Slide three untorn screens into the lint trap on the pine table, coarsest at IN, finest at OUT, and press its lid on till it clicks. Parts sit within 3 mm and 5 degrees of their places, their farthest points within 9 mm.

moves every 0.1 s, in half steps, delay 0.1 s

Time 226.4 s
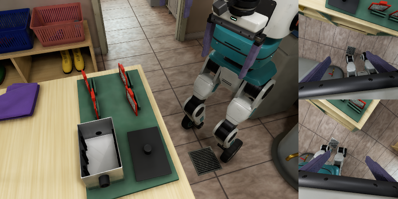C549 R526603461500600500435500576128e526535537 L557606377500600500435500576128e627550351

hold
B503500496
B511500484
B521499469
R496502500 L495502498 B531499454
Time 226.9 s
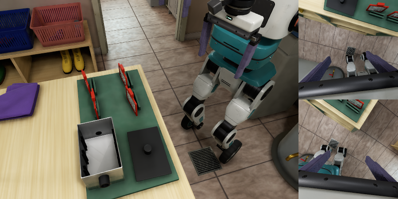C549 R524602462500600500438500578128e526535537 L552606377500600500438500578128e623550350

L496502500 B539498443
B544498436
L498500501 B547497432
B547497432
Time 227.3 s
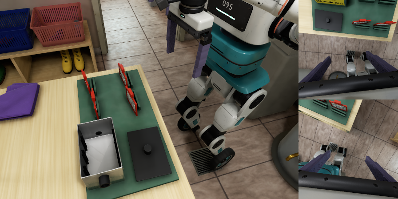C549 R509603469500600500453500588128e525535542 L522606380500600500453500588128e590550341

L499500503 B544497436
R501500502 B538498443
B531498453
B523499466
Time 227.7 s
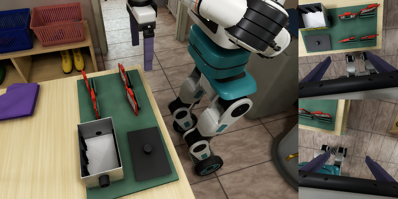C549 R496603480500600500471500596128e526535548 L491606390501600500471500596128e548550338

B512500482
R501498497 L503500496
hold
hold
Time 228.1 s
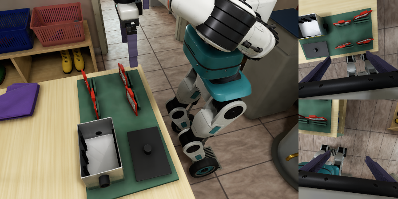C549 R493603482500600500475500597128e526535550 L484606393501600500475500597128e535550339

L498500501
hold
hold
R502500499
hold
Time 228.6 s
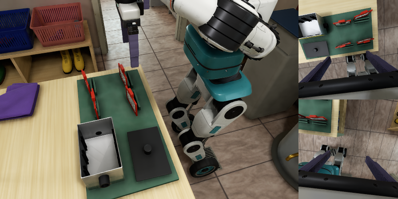C549 R493603482500600500475500597128e526535550 L484606393500600500475500597128e536550339

hold
hold
L485502505501504502460
L467506509502510504460
L448514516503524507460
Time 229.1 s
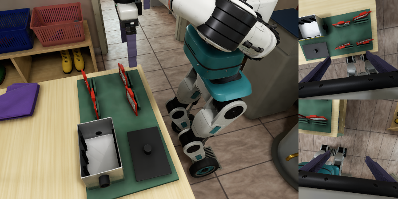C549 R493603482500600500475500597128e526535550 L483606393500600501476499597128e535551340

L434522520506540513500
L427530524508552516460
L424534523508558521460e476532505
L425538525508558521460e478534504
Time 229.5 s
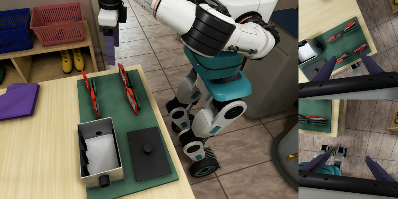C549 R493603482500600500475500597128e526535550 L467612398491599507511494599087e528556343

L430542525510558520460e477540502
L432544524510560520479
L432546524508558521500
L434548525509558523500
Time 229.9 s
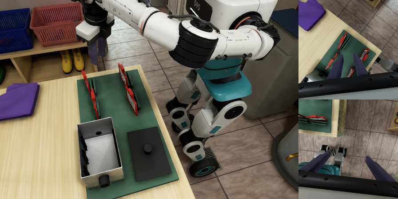C549 R493603482500600500475500597128e526535550 L453620403484597518549492587035e522565344

L436548524510558520500
L441548521509556518500
L450550520507548519500
L462542514504530513500
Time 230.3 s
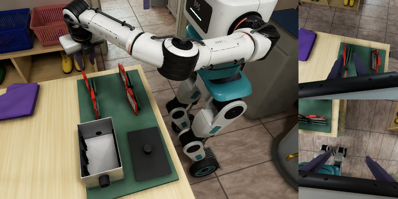C549 R493603482500600500475500597128e526535550 L439631408482593533583496556035e516577348

L475530508503514505500
L488516503501506502500
L498506501
hold
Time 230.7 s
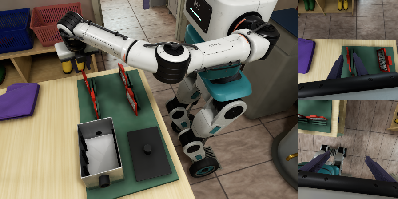C549 R493603482500600500475500597128e526535550 L433638411482591538591500542035e513584352

hold
L499516498e503500496
L498532496
L499538498
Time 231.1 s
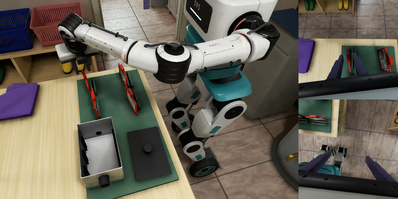C549 R493603482500600500475500597128e526534550 L433641410482591538590500543035e513584352

L499540498500498500465
L500528500
L500512500
L500504500
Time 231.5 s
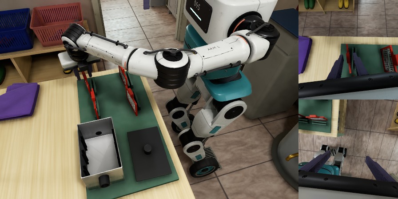C549 R493603482500600500475500597128e526534550 L433647410482591538590500544035e513587351

hold
hold
hold
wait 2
L500486500
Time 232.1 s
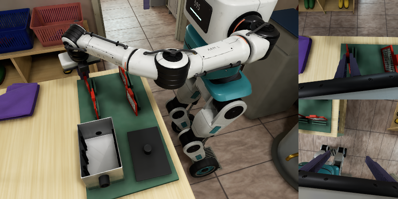C549 R493603482500600500475500597128e526534550 L433648410482591538590500544011e513588351

L500468500
L502446499
L504426494500496500500
L508408474500486500500e519450480
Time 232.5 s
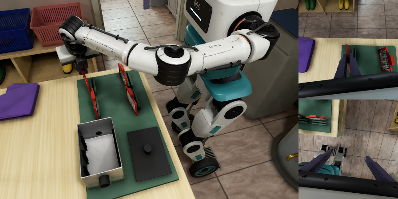C549 R493603482500600500475500597128e526534550 L433639410481591538590500544011e513585351

L515402453500474500500e528440466
L523414427500468500500e544450448
L527430409500464500500e553464439
L530450397502464499500e558474437
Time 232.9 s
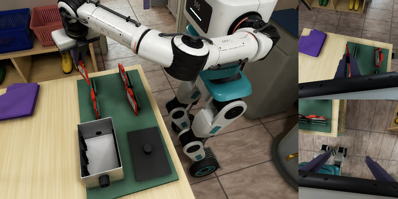C549 R493603482500600500475500597128e526535550 L437619397473591533579501562011e520573344

L534466391502464499500
L537478387500462500500
L539486386499462498500
L538494384499464498500
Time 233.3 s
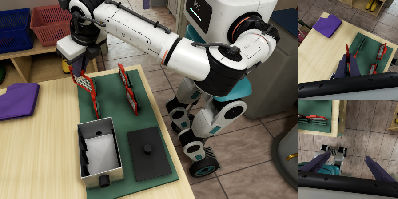C549 R493603482500600500475500597128e526535550 L445612372464590524557500582011e534570329

L535500383499464498500e566502457
L537506383500464500500e566504462
L538510384500462500500e561512466
L539514386500462500500e555516471
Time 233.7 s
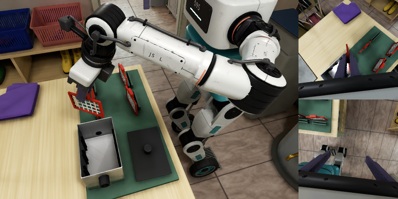C549 R493603482500600500475500597128e526535550 L453612346459590514532500595011e549571319

L537520387499464498500e553516477
L535526397499470498500e549516481
L530526410500478500500
L520524440500488500500
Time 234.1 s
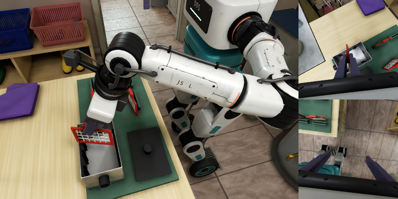C549 R493603482500600500475500597128e526535550 L460616324457590504509500600011e561575313

L510520466
L505510487
hold
L500500500
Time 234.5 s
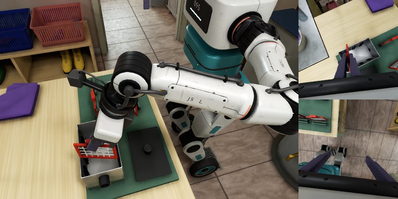C549 R493603482500600500475500597128e526535550 L463620315457590502504500600011e565578312

hold
L500502500
L501512502499498498500
L501522502499496498500
L500526500499484498500
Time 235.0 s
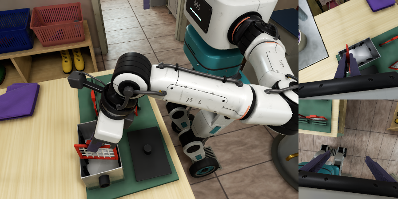C549 R493603482500600500475500597128e526535550 L463622315458591501503500600011e565578311

L501524497500470500500
L500520500500464500500
L500524500500464500500
L500534500500476500500
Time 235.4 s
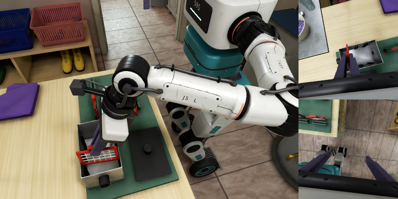C549 R493603482500600500475500597128e526535550 L463627315459591491480500598011e565579311

L502544499500490500500e504506498
L501554497e505508497
L500558500
L501556502
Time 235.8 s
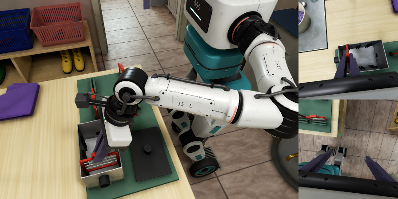C549 R493603482500600500475500597128e526534550 L464638315460591488473501596011e565580311

L500544500500500500515
L500526500
L500512500
L500504500
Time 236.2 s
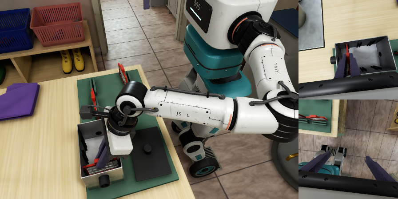C549 R493603482500600500475500597128e526534550 L464646315460591488473501596011e565583311

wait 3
L500500500
hold
hold
L500486500
L500470500
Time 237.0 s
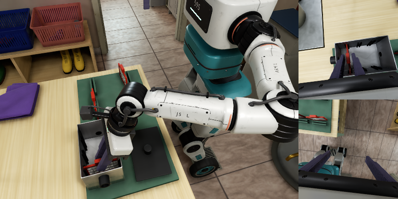C549 R493603482500600500475500597128e526534550 L464647315460591488473501596026e565583311

L501462502
L501462506500502500509
L502472528500504500500
L502484555500510500500
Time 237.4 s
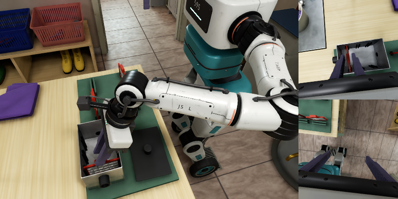C549 R493603482500600500475500597128e526534550 L464638316460591489473500596026e565582311

L501490586500526500500e495490503
L504492611500542500500e495490503
L505494622500550500500e487494504
L507496625500554500500e477496507
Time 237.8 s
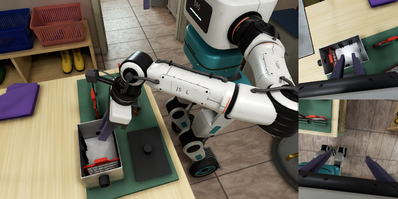C549 R493603482500600500475500597128e526535550 L465636337458591498497501600026e564580312

L506496628502556499500e471492509
L509498629502556499500
L509500629500556500500
L509500626502558499500
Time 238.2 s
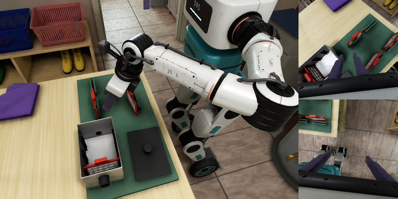C549 R493603482500600500475500597128e526535550 L467636366461591515539501592035e557578314

L509500624502556499500e442492528
L509502626502556499500
L511504625500556500500
L512504623501554502500
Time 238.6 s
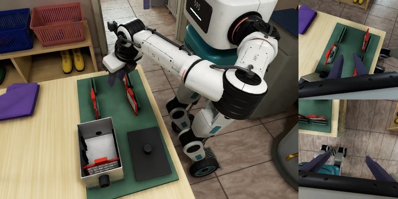C549 R493603482500600500475500597128e526534550 L469636394472591531575500567035e544577320

L510506613503546501500e437500548
L507510599502534499500
L506510568502520499500
L503510539
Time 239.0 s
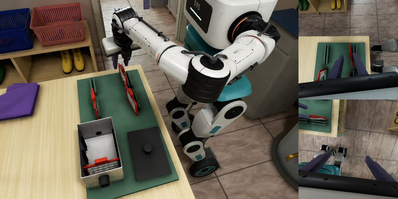C549 R493603482500600500475500597128e526534550 L471638418483591538592500540035e529578331

L501506515501500502500
hold
L500500500
hold
L500502500
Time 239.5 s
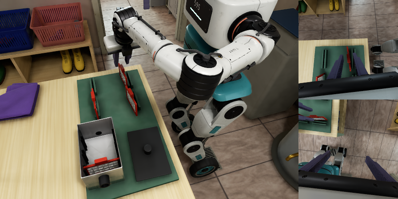C549 R493603482500600500475500597128e526534550 L471639421483591539592500539035e526578334

L500514500
L497528499502500499500
L497536499
L499538498500500500465
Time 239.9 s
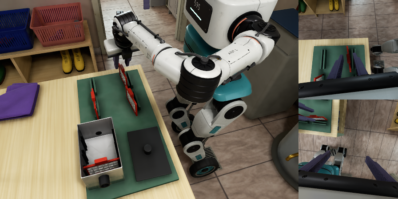C549 R493603482500600500475500597128e526534550 L471643421484590539592500539035e526580333

L502528499
L500514500
hold
hold
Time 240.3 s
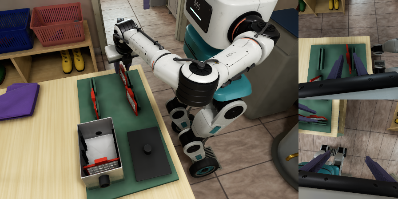C549 R493603482500600500475500597128e526534550 L471648421484590539592500539029e526583333

hold
hold
hold
hold
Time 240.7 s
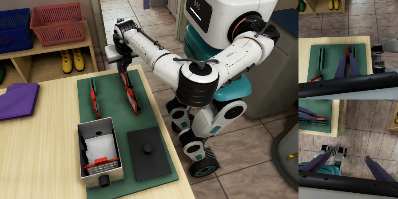C549 R493603482500600500475500597128e526534550 L471648421484591539592500539011e526583333

hold
hold
L500486500
L500468500e503478501
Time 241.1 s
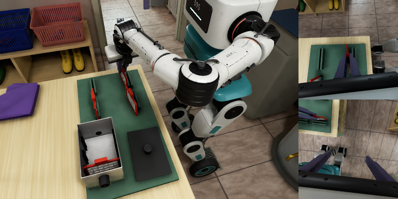C549 R493603482500600500475500597128e526534550 L471648421484591539592500539011e526583333

L500444496
L498426486500494500500
L494420454500480500500
L490422423500468500500
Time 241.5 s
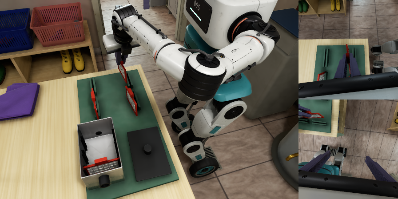C549 R493603482500600500475500597128e526535550 L471634418482590538591500542011e528578333

L486434402499462498500e553468463
L485448390499458498500e558474463
L484462383500454500500e560488463
L485470381500454500500e557496466
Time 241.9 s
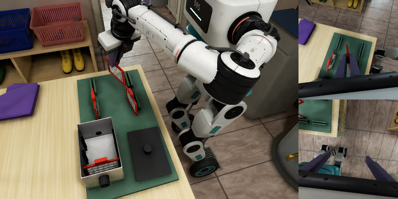C549 R493603482500600500475500597128e526535550 L467620395471590531573500568011e539571325

L486478378499456498500e551496473
L485484376497456499500
L484488374498456501500
L486492374500456500500
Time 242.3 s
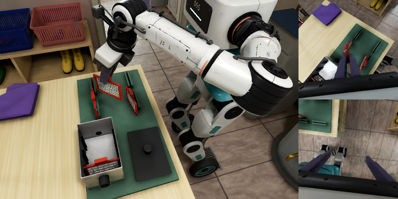C549 R493603482500600500475500597128e526535550 L464616368463591520546500589011e551571318

L486498374500456500500
L488504377497456499500e524502491
L488512386497462499500e519502493
L489516403498472501500e514508493
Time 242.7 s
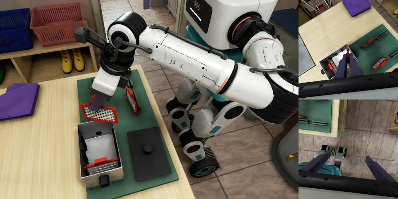C549 R493603482500600500475500597128e526535550 L461616340459591506514499599011e558573314

L493522435498484501500
L497520466498494501500
L498512487
hold
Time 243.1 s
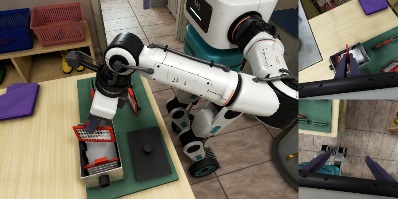C549 R493603482500600500475500597128e526534550 L460620328458591501504500600011e560575313

L500500500
hold
L501502502
L503512501
L503524501498496501500
L502526499498482501500
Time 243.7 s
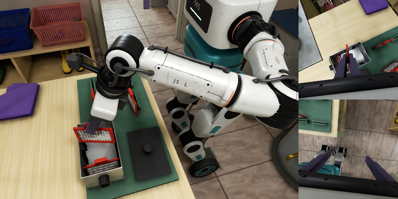C549 R493603482500600500475500597128e526534550 L460621328458591501504500600011e561576313

L500524500500470500500
L500522500500464500500
L499524498500464500500
L500532500500478500500
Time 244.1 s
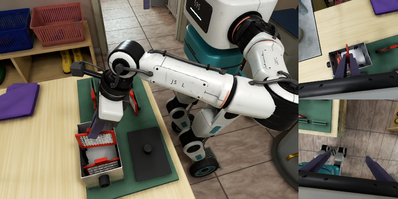C549 R493603482500600500475500597128e526534550 L460626328458591494487501599011e560576313

L500542500500492500500
L500554500501498502500e505508497
L502562499e505510497
L500554500e501518497
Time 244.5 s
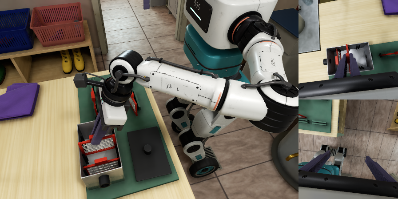C549 R493603482500600500475500597128e526534550 L460637327459590488473501596011e559578313

L500544500500500500515
L500526500
L500514500
hold
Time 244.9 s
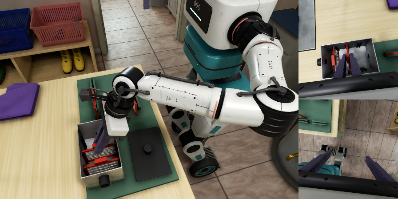C549 R493603482500600500475500597128e526535550 L460646327459590488473501596025e559581313

hold
hold
hold
hold
